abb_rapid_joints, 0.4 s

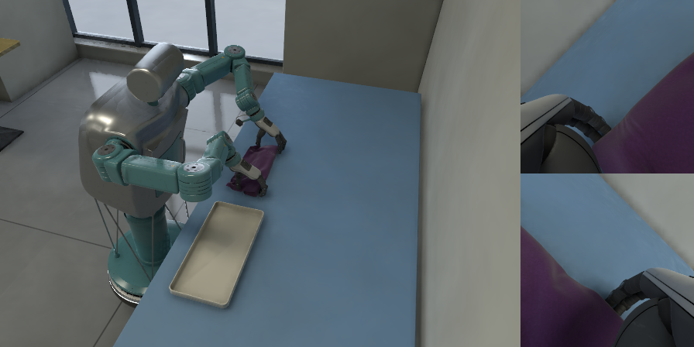R joints 115 12 -104 118 57 -87 110, 482 10 15, -2 0 -100, 100 1 -2, 74, tips 15 3 124, 21 92 126, 4 91 125. L joints 117 73 -110 139 50 -69 75, 475 268 16, -2 0 -100, -100 -1 2, 76, tips 15 -1 125, 21 -92 126, 4 -91 125. Torso joints 148. Base. Camera 859 -1042 1060, -23 72 -66, 95 31 0
T_ROB_R: MoveAbsJ [114.8,11.9,-103.6,117.7,56.8,-86.5,109.6], vmax, fine, tool0;
T_ROB_R: g_MoveTo 73.8;
T_ROB_R: Set_thumb [15.1,2.8,124.4];
T_ROB_R: Set_index [21.3,91.7,125.7];
T_ROB_R: Set_middle [3.8,91.5,125.1];
T_ROB_L: MoveAbsJ [117.5,73.4,-109.6,139.1,50.0,-69.0,75.2], vmax, fine, tool0;
T_ROB_L: g_MoveTo 75.5;
T_ROB_L: Set_thumb [15.1,-1.1,124.7];
T_ROB_L: Set_index [21.3,-92.3,125.8];
T_ROB_L: Set_middle [3.8,-90.9,125.4];
Set_torso [148.0];
Set_base [0.0,0.0,0.0];

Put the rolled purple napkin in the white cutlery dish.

T_ROB_R: MoveAbsJ [114.8,11.9,-103.6,117.6,56.8,-86.4,109.5], vmax, fine, tool0;
T_ROB_R: g_MoveTo 60.0;
T_ROB_R: Set_thumb [15.1,9.9,124.4];
T_ROB_R: Set_index [21.3,84.9,125.7];
T_ROB_R: Set_middle [3.8,83.2,125.1];
T_ROB_L: g_MoveTo 64.5;
T_ROB_L: Set_thumb [15.2,-6.0,124.7];
T_ROB_L: Set_index [21.3,-87.2,125.8];
T_ROB_L: Set_middle [3.9,-82.5,125.5];
Set_base [0.0,-0.1,0.0];
